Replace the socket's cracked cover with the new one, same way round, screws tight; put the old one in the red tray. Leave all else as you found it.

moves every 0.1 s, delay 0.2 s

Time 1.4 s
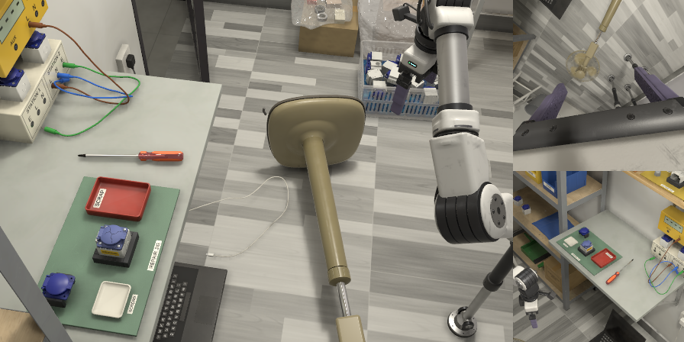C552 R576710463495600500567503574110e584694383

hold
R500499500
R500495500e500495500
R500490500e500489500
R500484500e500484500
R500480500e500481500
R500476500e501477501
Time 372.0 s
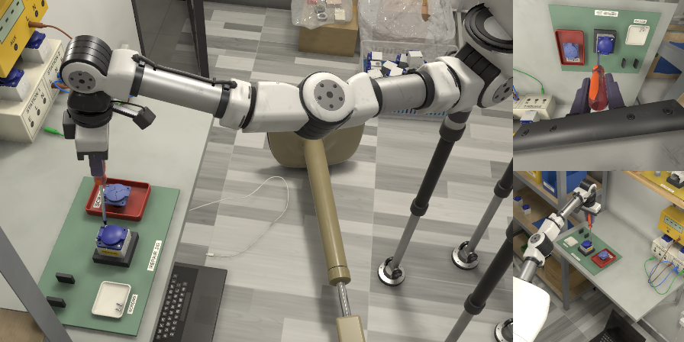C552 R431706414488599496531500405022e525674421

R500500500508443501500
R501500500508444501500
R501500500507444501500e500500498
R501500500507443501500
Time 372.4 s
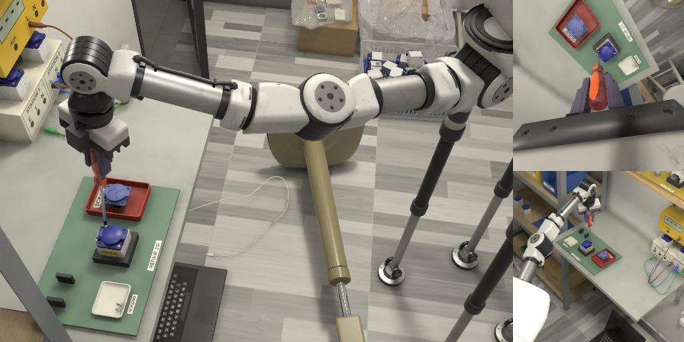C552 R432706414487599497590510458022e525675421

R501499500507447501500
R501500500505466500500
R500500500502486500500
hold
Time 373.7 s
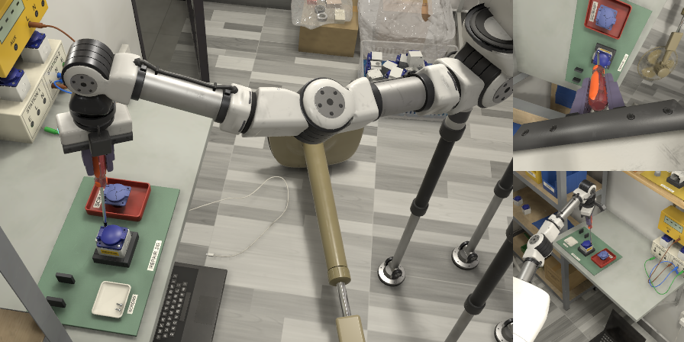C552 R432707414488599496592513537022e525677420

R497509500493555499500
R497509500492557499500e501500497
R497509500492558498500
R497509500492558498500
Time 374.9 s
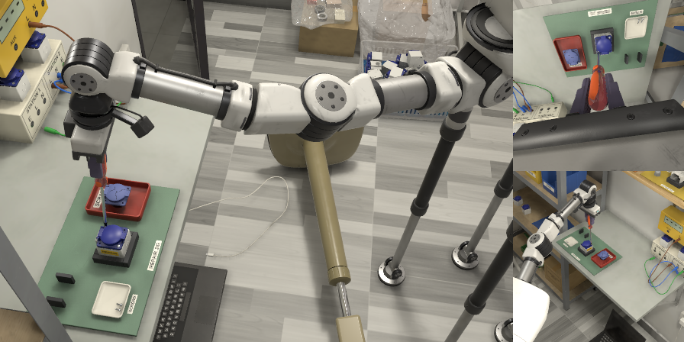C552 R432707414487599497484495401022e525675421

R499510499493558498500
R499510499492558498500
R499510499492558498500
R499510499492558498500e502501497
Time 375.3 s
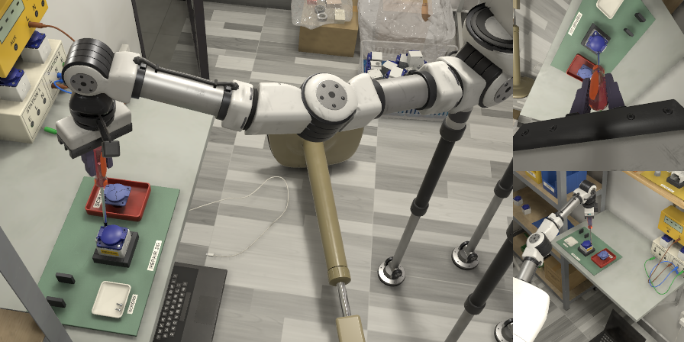C552 R432707415487599497418488444022e526675420

R499510498492558498500
R498509498492558499500
R498509498492558499500
R498509499492558499500
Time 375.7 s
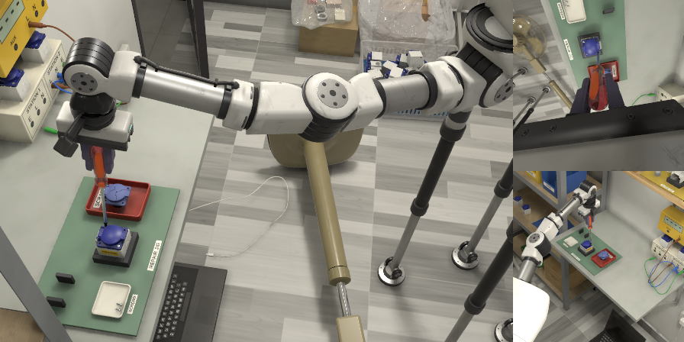C552 R432707415488599497406489532022e526674420

R497509499492558499500
R497509499493555499500e502501498
R497509499495536499500
R497509499498515500500
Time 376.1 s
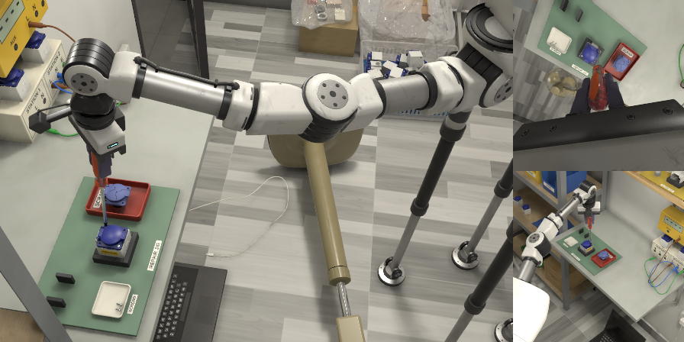C552 R432707415488599497449497586022e526674420

hold
hold
R498505499
R499501499
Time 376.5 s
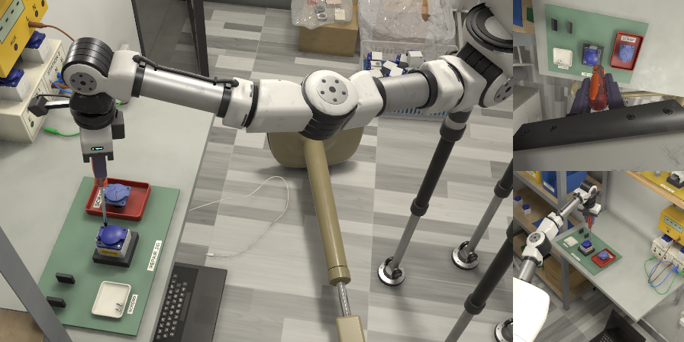C552 R432707415488599496478501597022e526673420

R499498499
R500495499501497501500
R500495500503478501500
R500497500506458501500
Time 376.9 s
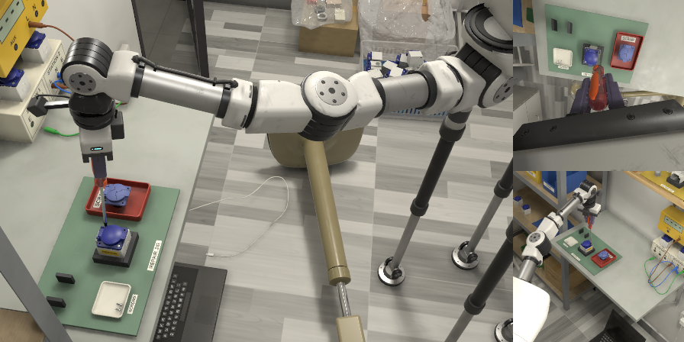C552 R432707414489599496478501598022e526673420

R499500501507446501500
R500500501507444501500
R500500501507444500500e500498503
R499500501508444501500
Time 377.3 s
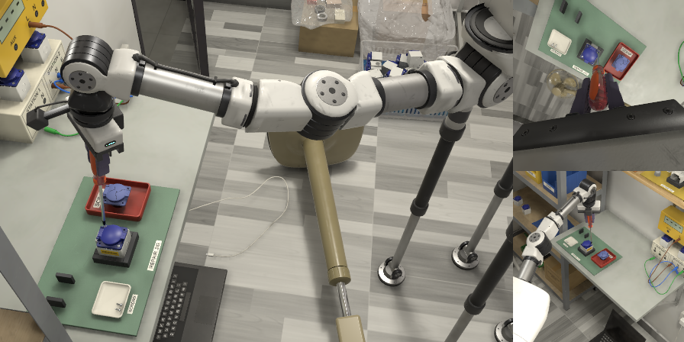C552 R432706414488599497435494575022e526673420

R499500500508443501500
R499500500507443501500
R499500500507443501500
R499500500507443501500
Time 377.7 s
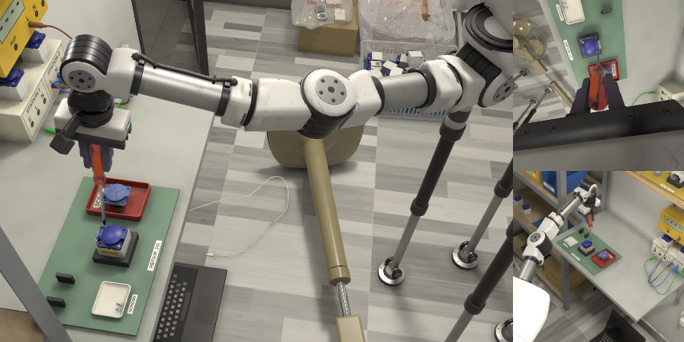C552 R432706415488599497401488504022e526673421

R500500500508444501500e500498501
R500499499508444501500
R500499498508443501500
R500500500508443501500
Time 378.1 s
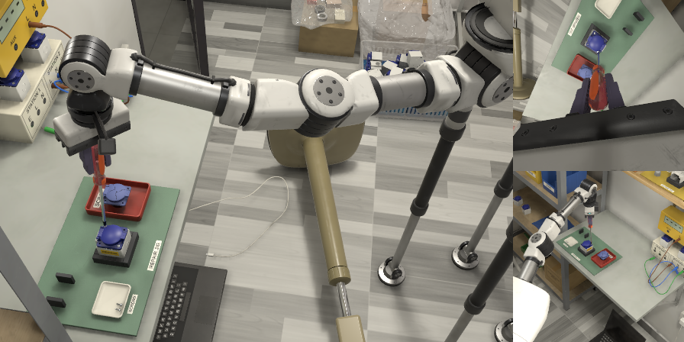C552 R431706415488599497436490424022e525673422

R500500500507443501500
R500500499507443501500
R501500499508444501500
R501500499508444501500e500499498
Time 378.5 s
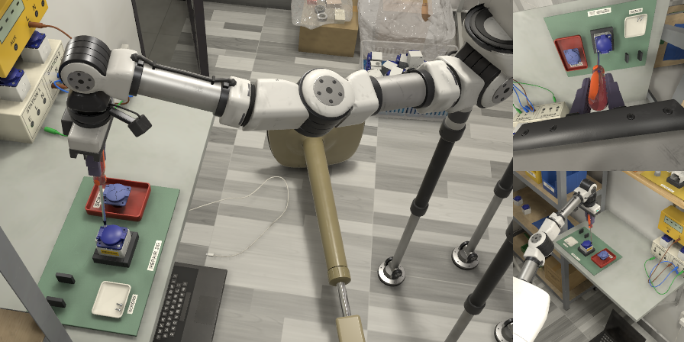C552 R431706414488599496512498401022e525674422

R501500499508443501500
R501499499508443501500
R501500499508443501500
R501500500507444501500
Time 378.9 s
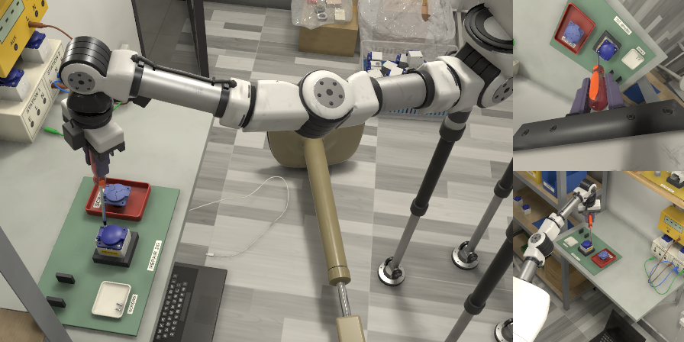C552 R431706414488599497574507433022e525674422

R501500500507444501500e500502498
R501500500507447501500
R501500500505465501500
hold
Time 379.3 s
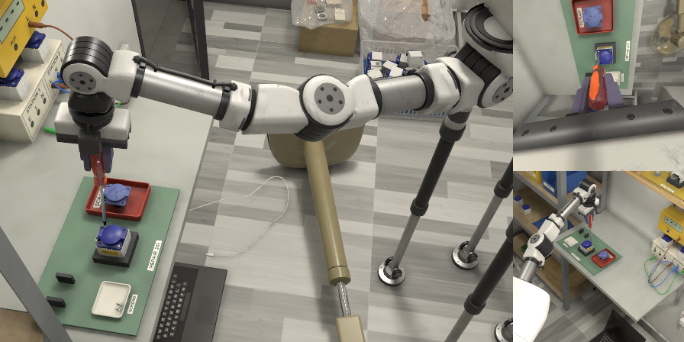C552 R432706414488599496599512507022e525675421

hold
R500499500500500500500
hold
hold
R500500501
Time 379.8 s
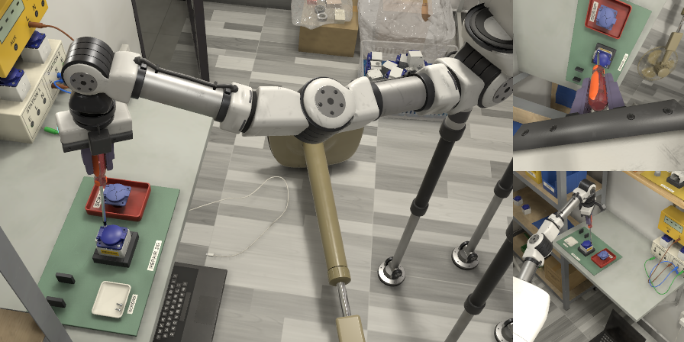C552 R432706414488599497592513537022e525676420

R500502501
R500505500
R500507499
R499509499
R499510500500502500500
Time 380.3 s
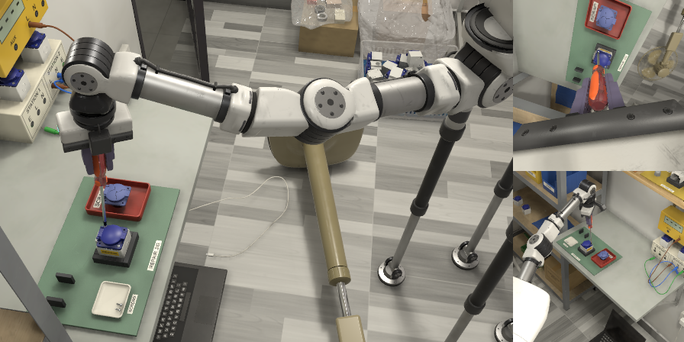C552 R432707414488599496592513537022e525677420

R498511499498515499500
R497511499496529498500e501500501
R497511499495537498500
R498511499495536499500
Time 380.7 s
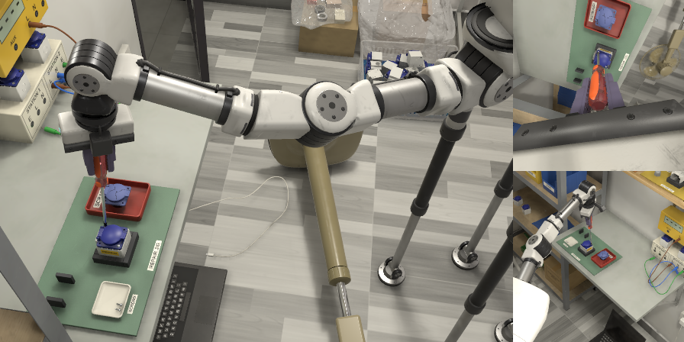C552 R432707414487599496596513524022e526677420

R498511499497525499500
R498511499499513499500
R498511499500506499500
R498511499500505499500
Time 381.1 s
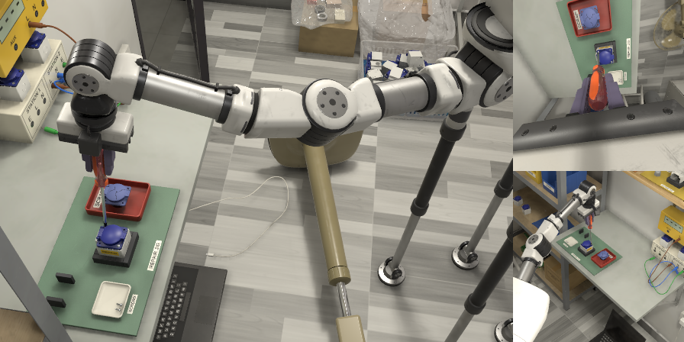C552 R432707414487599496598512485022e526677419

R498511499500504499500
R498511500500504499500
R498511499500504499500
R498511499500505499500
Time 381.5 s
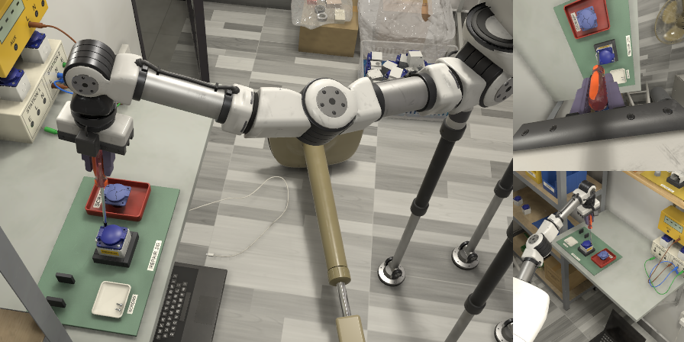C552 R432707414487599496597512479022e526676420

R498511499500504499500
R498511500500504499500
R498511500500504499500
R498511499500505499500
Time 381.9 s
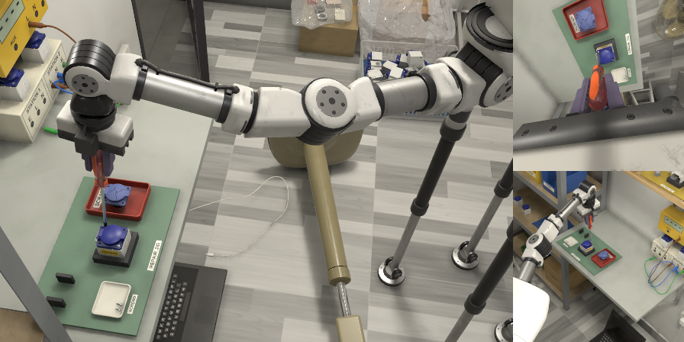C552 R432707414487599496596512474022e526676420

R498511499500507499500
R498511499499510499500
R498511500499511499500
R498511500499511499500
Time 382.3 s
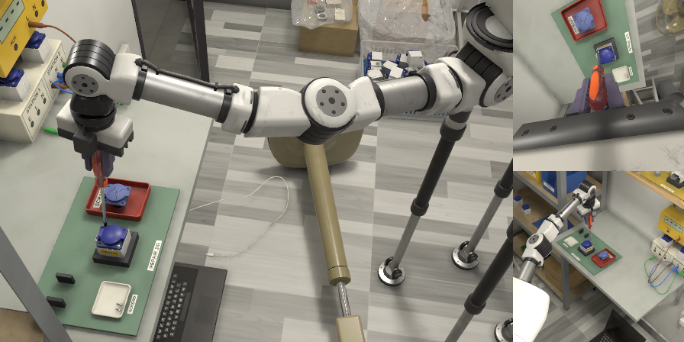C552 R432707414487599496594511468022e526676420

R498511499499511499500
R498511499499512499500
R498511499499512499500
R498511500499511499500
